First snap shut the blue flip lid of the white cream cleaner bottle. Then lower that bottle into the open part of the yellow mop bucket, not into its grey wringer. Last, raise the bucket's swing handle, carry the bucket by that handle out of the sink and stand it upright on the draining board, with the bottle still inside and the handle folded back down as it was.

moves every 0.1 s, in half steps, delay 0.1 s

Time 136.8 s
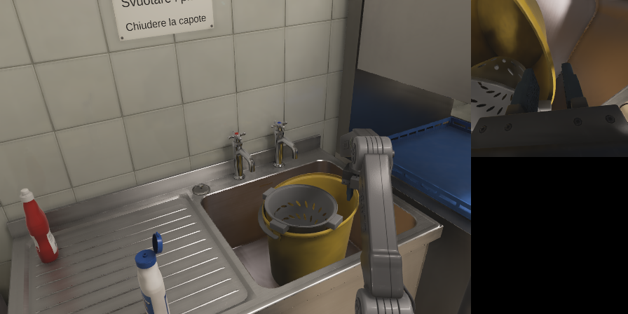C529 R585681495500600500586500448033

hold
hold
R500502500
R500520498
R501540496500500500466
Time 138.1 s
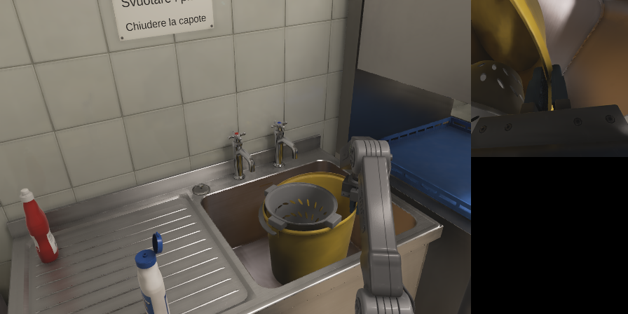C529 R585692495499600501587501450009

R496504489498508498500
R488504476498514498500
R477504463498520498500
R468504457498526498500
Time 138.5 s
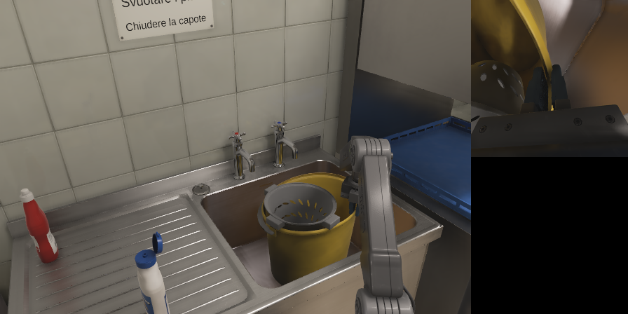C529 R584692492499600501583501445009

R460504448498530498500
R455504443496534499500
R451504442496534499500
R447504442494534499500
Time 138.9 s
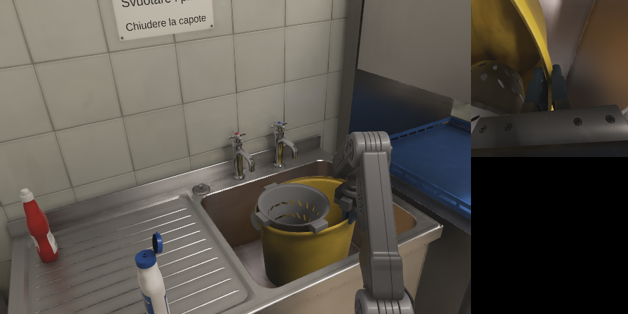C529 R576692481500600502569502428009

R447504442494534501500
R445504445496534501500
R442504447496534501500
R500500500500500500500
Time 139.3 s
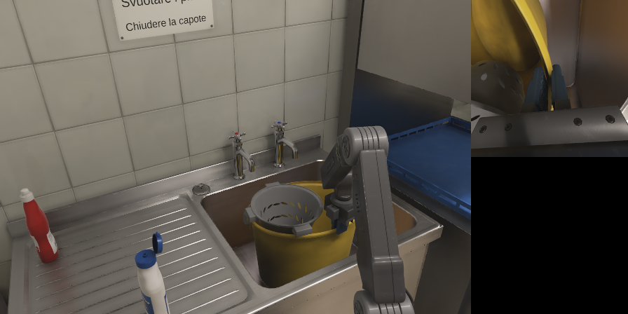C529 R566692471500600503551502414009

hold
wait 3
R500498502
R500492502500500500500
R500484502
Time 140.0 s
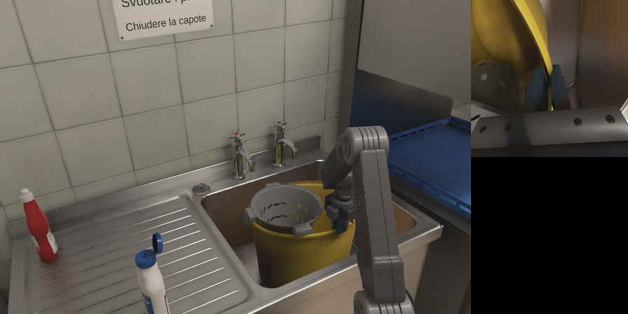C529 R566692471500600503551503414009

R500478502502500502500
R500478500502500502500
hold
R500492500
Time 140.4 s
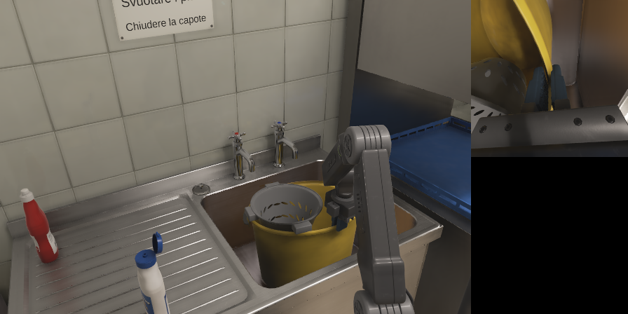C529 R566689471499600505551505414008

hold
hold
R491496494500504500500
R479496485500510500500
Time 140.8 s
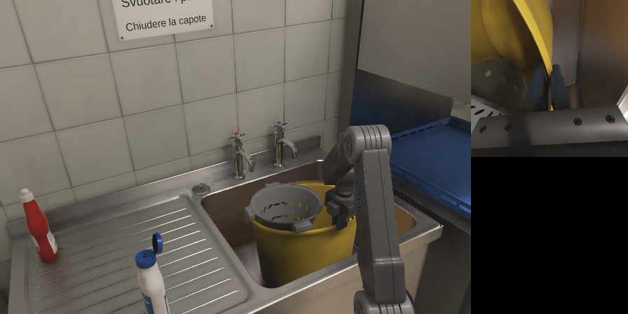C529 R566688471499600505551505414008

R468498479500516500500
R459500475500520500500
R452500472500524500500
R448498471500526500500
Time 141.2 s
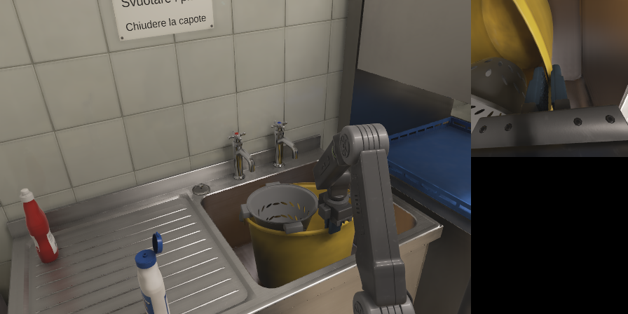C529 R558688466500600505539505408008

R444498469500528500500
R444498471500528500500
R442498474500528500500
R442498474500528500500
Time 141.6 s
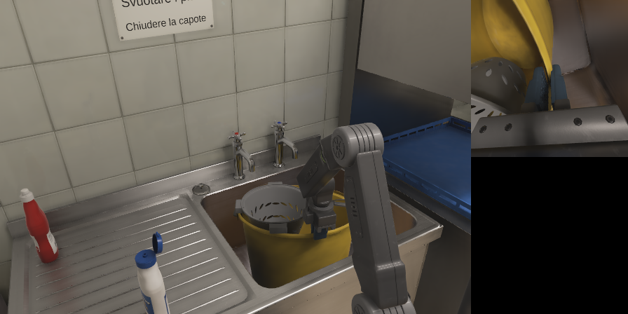C529 R546688460501600505518505402008

R443498476500528500500
R443498478498528502500
R448498481498524500500
R454496484500520500500
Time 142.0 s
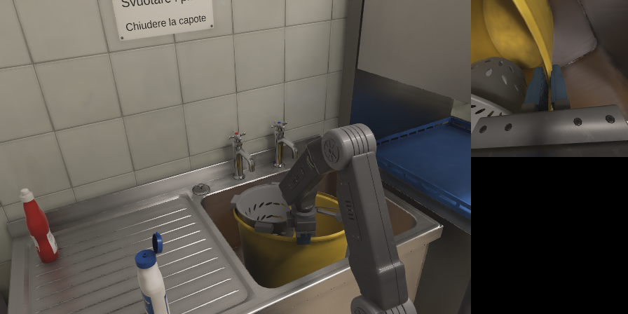C529 R534688455502600505496505400008

R463498484498516500500
R469502485498514500500
R477508484498508500500
R485510482494504501500
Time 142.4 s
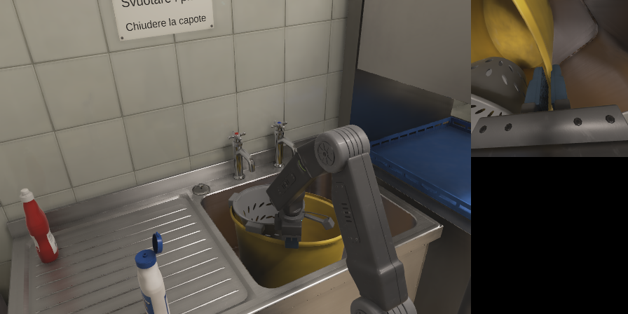C529 R526688452503600506484506401008

R491514481
R493518481492498501524
R496514487
hold
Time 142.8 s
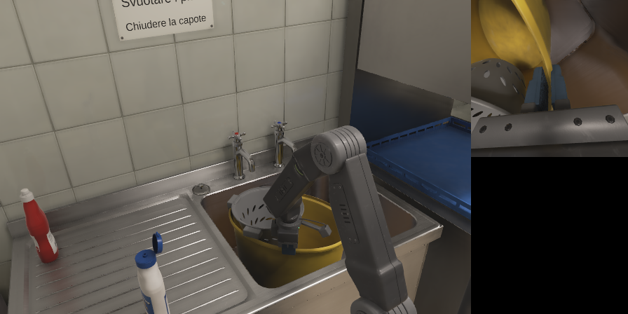C529 R524691449503600506482506402009

hold
hold
hold
hold
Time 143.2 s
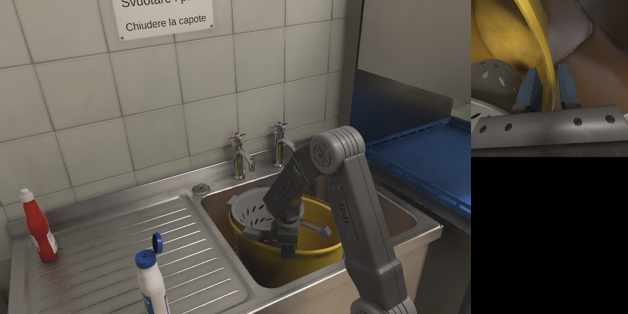C529 R524692449502600504483504402029

hold
R500500500498500500500
hold
hold
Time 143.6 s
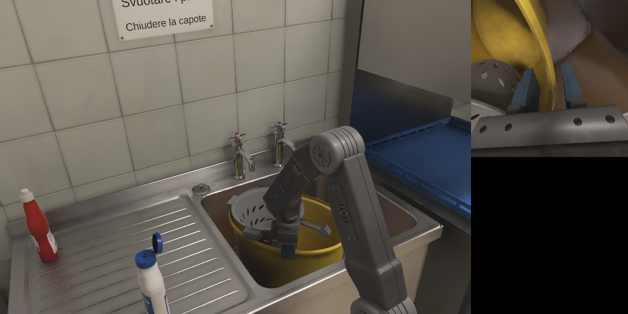C529 R524692449502600502483503401032

hold
R500478500
R498454498500500500540
R489432494500506500540
R477420486500512500540
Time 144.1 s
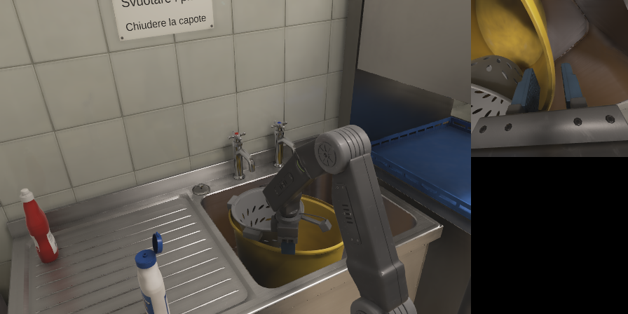C529 R524685448502600502483503402032

R459418473500520500540
R445424463498528500540
R438428458498534500538
R437430454500534500500
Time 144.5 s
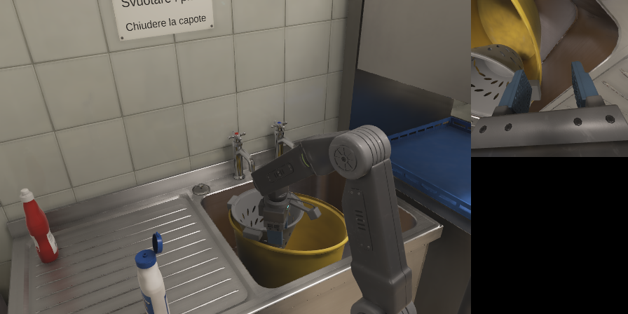C529 R514668442502600502466502406061

R435430455500534502500
R435430457498534502500
R435430457498534502500
R437430456498534500500
